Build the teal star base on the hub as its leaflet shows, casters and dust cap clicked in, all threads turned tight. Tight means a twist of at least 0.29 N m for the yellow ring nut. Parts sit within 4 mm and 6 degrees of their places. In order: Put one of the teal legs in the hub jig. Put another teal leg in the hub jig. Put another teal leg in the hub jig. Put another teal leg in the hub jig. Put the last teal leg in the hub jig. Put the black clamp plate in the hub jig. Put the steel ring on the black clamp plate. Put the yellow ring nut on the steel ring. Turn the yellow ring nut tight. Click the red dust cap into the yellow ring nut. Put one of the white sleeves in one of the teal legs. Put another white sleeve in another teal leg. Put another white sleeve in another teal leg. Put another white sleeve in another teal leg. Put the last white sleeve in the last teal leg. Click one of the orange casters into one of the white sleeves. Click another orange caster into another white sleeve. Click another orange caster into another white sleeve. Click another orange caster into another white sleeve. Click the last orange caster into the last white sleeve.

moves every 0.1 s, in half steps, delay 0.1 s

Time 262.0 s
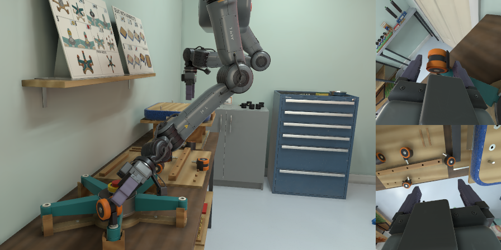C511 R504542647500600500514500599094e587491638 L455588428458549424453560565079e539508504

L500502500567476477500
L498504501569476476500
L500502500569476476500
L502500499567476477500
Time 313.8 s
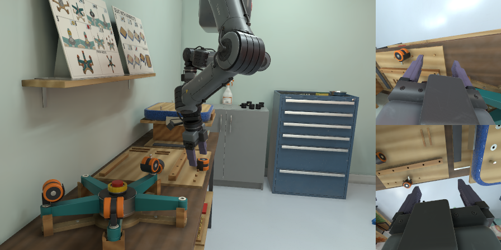C511 R504542646500600500514500599094e587491637 L514587532515596525449529419074e533491447

L532522578513528536500
L531526589517526541500
L529530607525526547500e489544570
L521530611529522552500e471550583
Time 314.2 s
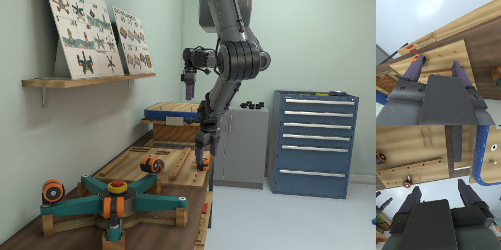C511 R504542646500600500514500599094e587491637 L522592551495594533426519435074e533497454

L509530603529514549500e466548592
L500524577524506537500e472536582
L498516549517502523500e481522558
L495510522508500509500e488510532
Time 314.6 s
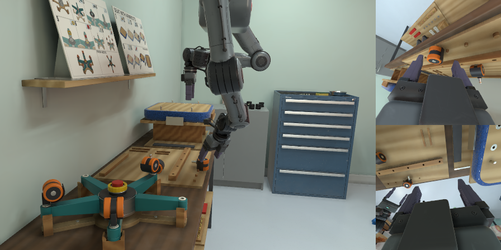C511 R504542646500600500514500599094e587491637 L525598573470580552415502447074e527507473

L498504507503500503500
hold
L502502499
hold
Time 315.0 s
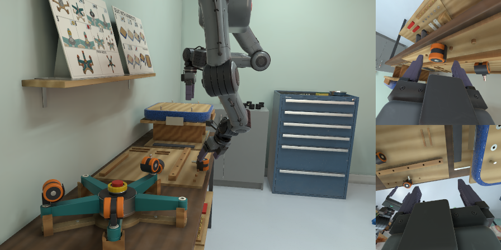C511 R504542646500600500514500599094e587491636 L524599577466576555415500447074e525508477

L495508504499502498500e488504505
L493516511499506498500e472508516
L488526520500506500500e474508528
L485534529500504500500
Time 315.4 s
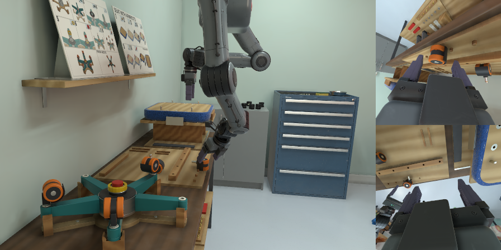C511 R504542646500600500514500599094e587491637 L524601577467577555414500449074e522509479

L487534527
L490528522
L493516511
L498506504
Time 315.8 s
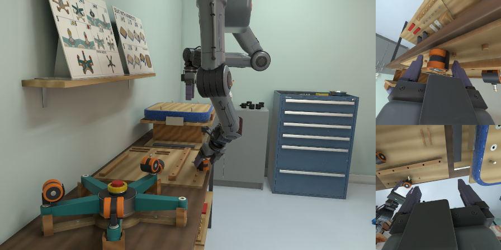C511 R504542646500600500514500599094e587491637 L520608583468577556413500450074e521511487

hold
L500500500500500500460
L500500500500500500460
L502500499500500500460
hold
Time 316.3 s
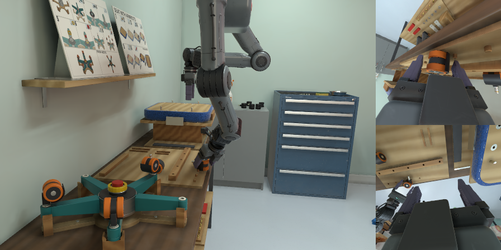C511 R504542646500600500514500599094e587491637 L520609584468577556413500451074e521511488

L500500500500500500460
L500500500500500500460
L500500500500500500490
L500500500500500500490
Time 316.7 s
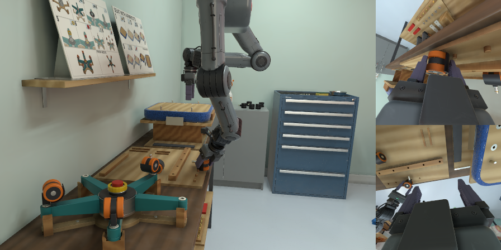C511 R504542646500600500514500599094e587491637 L520609583468577556413500450053e521511487

L500500500500500500490
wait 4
L500484500
L497468497499496498500
L489462484496484493500
L478460469493468485500
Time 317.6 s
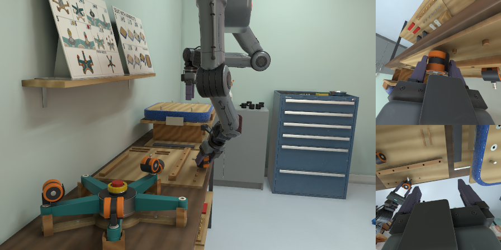C511 R504542646500600500514500599094e587491637 L520604583468578554415501448053e520510485

L464458455490450477500
L453460445492436470500
L446464441495432467500
L445468439499432464500
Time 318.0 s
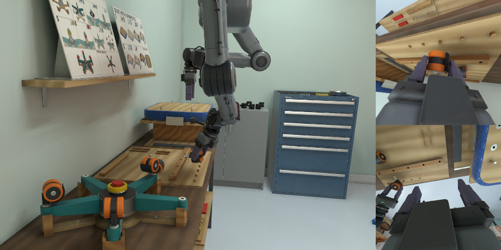C511 R504542646500600500514500599094e587491636 L512595572467587536444512418053e523508476

L442472442504432465500
L439472444511432467500
L436474447515430469500e535476454
L433476449519430470500e544474462
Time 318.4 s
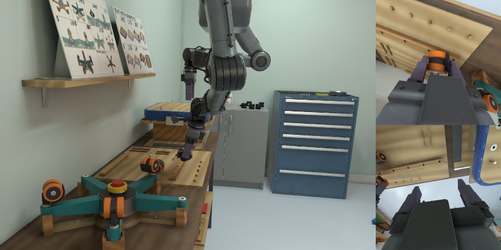C511 R504542646500600500514500599094e587491636 L499589559475593526497526403053e527504466

L430478452525432474500e548474470
L424480452529432478500
L420482453531430484500
L417482455532430488500
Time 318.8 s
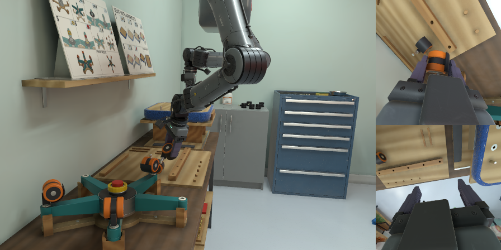C511 R504542646500600500514500599094e587491636 L483584548478592532551539423053e538499459

L411482455535432491500
L407484453537432497500
L403486451537430503500e530500519
L402488453533430508500
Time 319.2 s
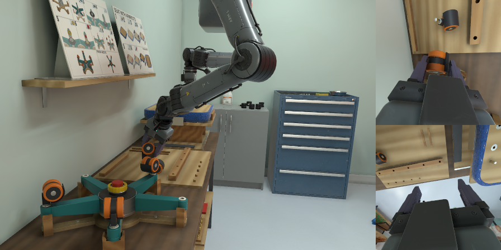C511 R504542646500600500514500599094e587491637 L463581537462583541581551472053e544496459

L397490451533430514500
L392492448530430519500
L388492446528430523500
L386494447523432527500
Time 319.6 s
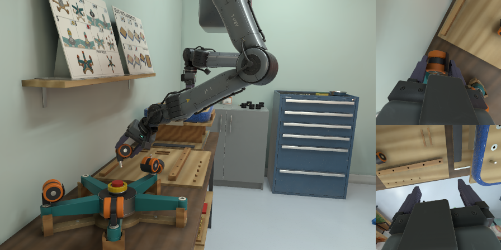C511 R504542646500600500514500599094e587491637 L440579525433567531574560529053e548499468

L395498451516438525500
L411500460511448522500
L435502474506466516500
L459502485503480510500
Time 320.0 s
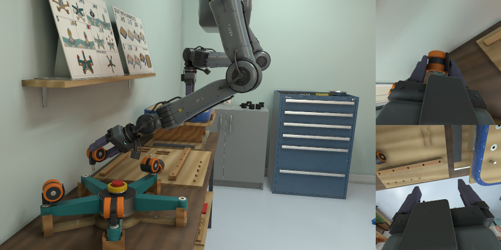C511 R504542646500600500514500599094e587491637 L420578514414551506543565563053e543506487

L479502494
hold
hold
hold
hold
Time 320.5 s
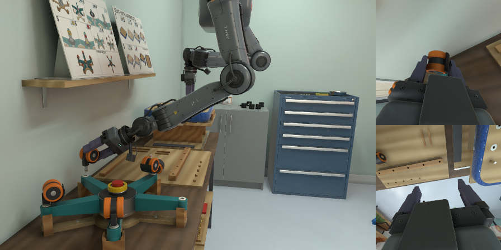C511 R504542646500600500514500599094e587491637 L416579513412548501537566565053e539508491

hold
L500508500497500500500
L500516497
L499516498
L500516500
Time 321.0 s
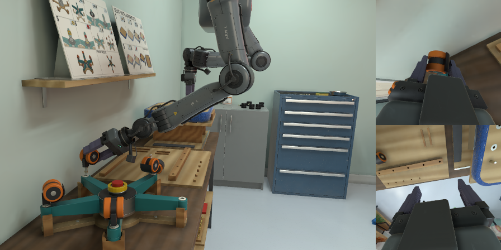C511 R504542646500600500514500599094e587491637 L416581513412548500537567565053e538508492

L500512500
L500512500
hold
hold
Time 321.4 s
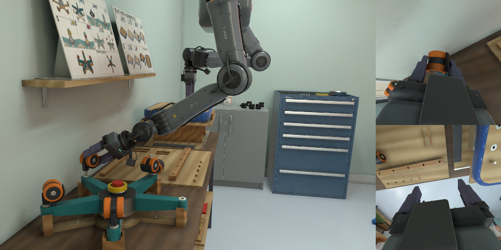C511 R504542646500600500514500599094e587491637 L416584513412548500537567565053e537509492

hold
L500512500
L500522500498500501525
L500516500
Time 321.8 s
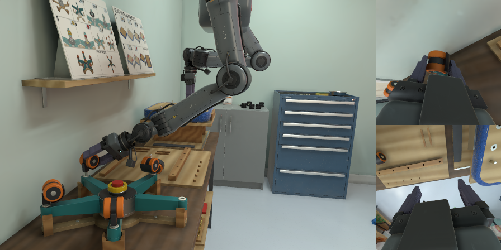C511 R504542646500600500514500599094e587491637 L416585513413549500537567565053e536509493

hold
hold
hold
hold
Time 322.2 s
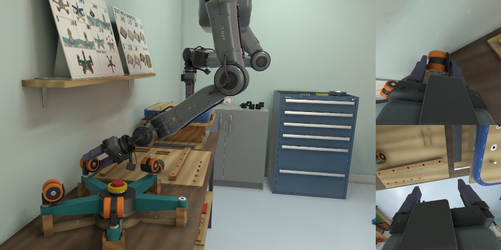C511 R504542646500600500514500599094e587491637 L416587513412548500537567564063e535509493

hold
hold
L500500500500498497500
L500500500502496487500
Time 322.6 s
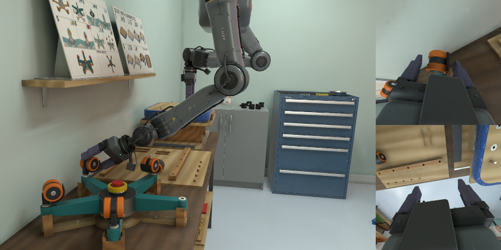C511 R504542646500600500514500599094e587491637 L416587513412548500537567564078e535509493

L500502500505492475500
L497502497506486455500
L496502498509480437500e472506538
L497500500511476427500
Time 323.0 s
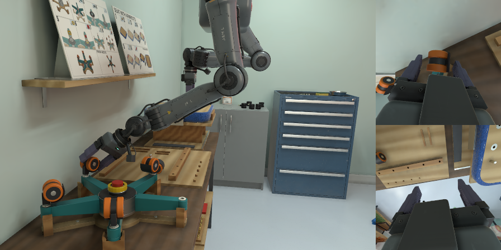C511 R504542646500600500514500599094e587491637 L416588512428569496547553571078e535510495

L502502499512476424500
L503502497512476424500
L502502499511476427500
L498498501510482444500
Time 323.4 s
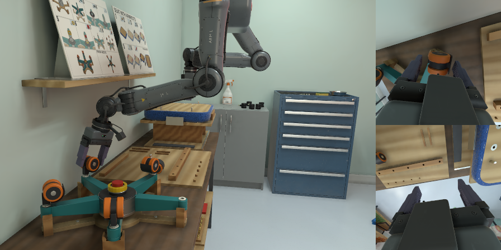C511 R504542646500600500514500599094e587491636 L416588512477597496553516583078e518511504

L500498500506488464460
L504502499503494482460
L501500502500498494460
hold
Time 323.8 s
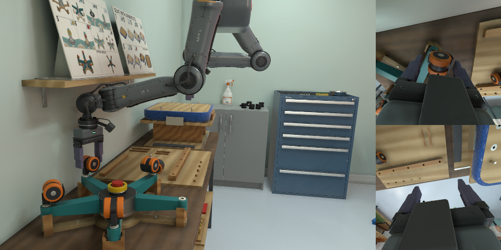C511 R504542646500600500514500599094e587491636 L416588512500600500548500588077e503510506

L500500500500500500460
L499500498500500500460
L500500500500500500490
L500500500500500500490
L500500500500500500490
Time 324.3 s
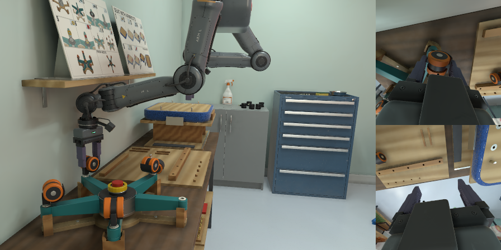C511 R504542646500600500514500599094e587491637 L416588513500600500548500588057e502510506

hold
L500502500500500500490
L500502500503500500490
L500502500503500500490
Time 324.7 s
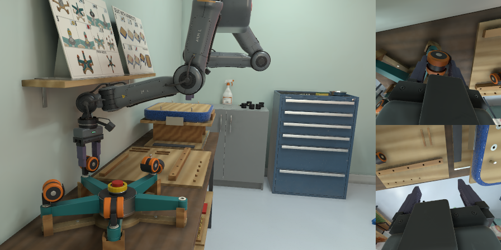C511 R504542646500600500514500599094e587491637 L416588512500600499548501588054e502510505

L500502500500500500500
hold
hold
L503502497500514500500
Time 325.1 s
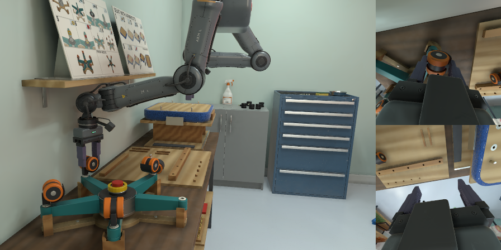C511 R504542646500600500514500599094e587491637 L416588512500600499548501588054e502510506

L506502498500532500500
L508502493502556499500
L509502489502578499500
L510502487500590500500
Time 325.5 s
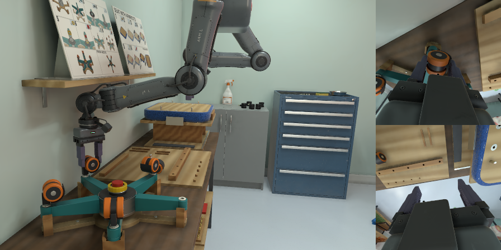C511 R504542646500600500514500599094e587491637 L417588511500600500573500568054e504510503

L508502485500596500500
L504502483502598499500
L501502483502598499500
L497502484500598500500
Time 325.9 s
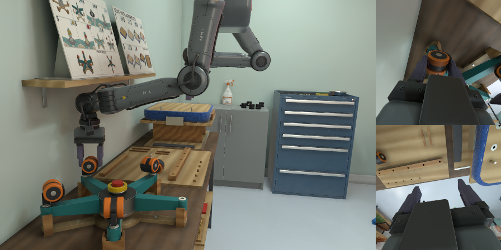C511 R504542646500600500514500599094e587491637 L418588508500600500600500502054e506511497

L495502485500596500500
L495502488502582499500e484498485
L495504491502564499500e485498489
L499508496500538500500
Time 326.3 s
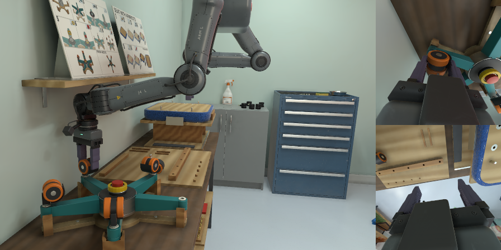C511 R504542646500600500514500599094e587491637 L417588505499600500579501439054e503510492

L500514497499514498500
L502522499499504498500
L503528500
L503530500
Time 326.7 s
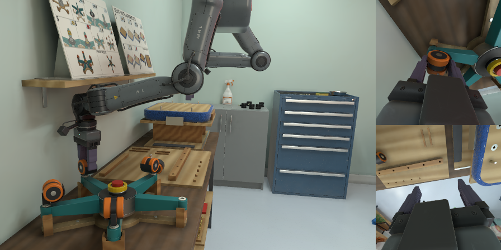C511 R504542646500600500514500599094e587491637 L417588504499600501570501429054e501510491

L503526500
L503516500
L503506500
L503504500
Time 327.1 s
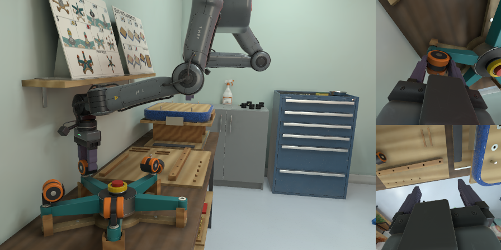C511 R504542646500600500514500599094e587491636 L417588504499600501571501429054e501510491

hold
hold
L501500502
L501498502
L500494500
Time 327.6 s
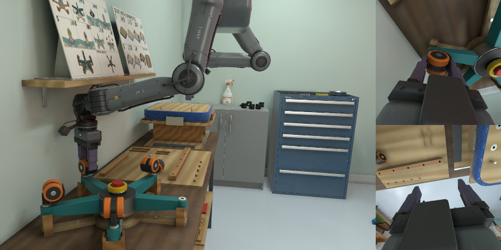C511 R504542646500600500514500599094e587491637 L417588505499600500571501429054e502510490

L500492500
hold
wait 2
L500494500497496497517
hold
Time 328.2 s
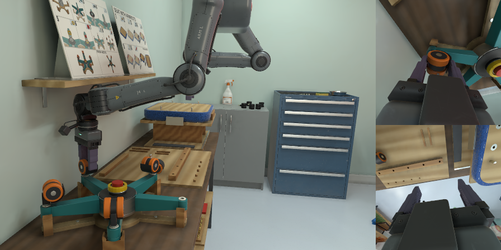C511 R504542646500600500514500599094e587491637 L417588505498600501571502429054e502510490

L500496500
hold
hold
hold
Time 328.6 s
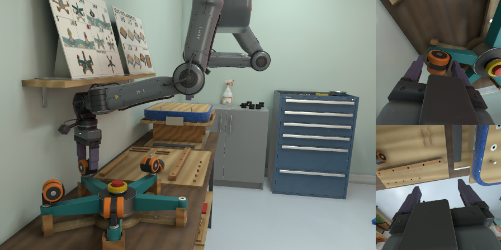C511 R504542646500600500514500599094e587491637 L417587505499600500572501430071e502510491

hold
hold
L515498514
L535494528
L568492534
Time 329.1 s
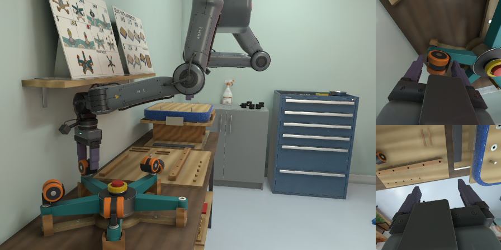C511 R504542646500600500514500599094e587491637 L418587506499600500572500430071e503510491

L593492531
L585496517
L557500502
L523500496
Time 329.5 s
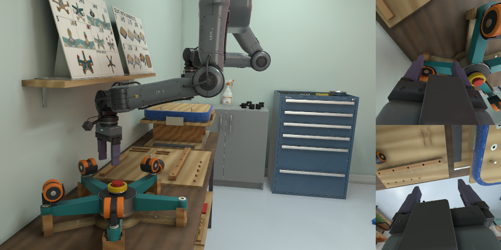C511 R504542646500600500514500599094e587491637 L435585512499600500572500430071e519511491

L506500498
hold
hold
B500499500
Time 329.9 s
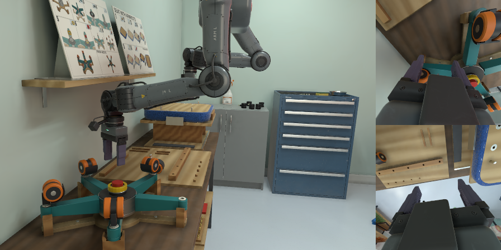C511 R504542646500600500514500599094e587491637 L438585512499600500572500430071e522511491

B499494500
B498485500
B496475500
B494465500
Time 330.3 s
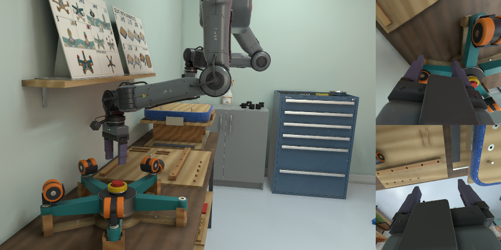C511 R505542650500600500514500599094e587491640 L439585515499600500572500430071e523511494

B493457500
B492449500
B491443500
B490439500
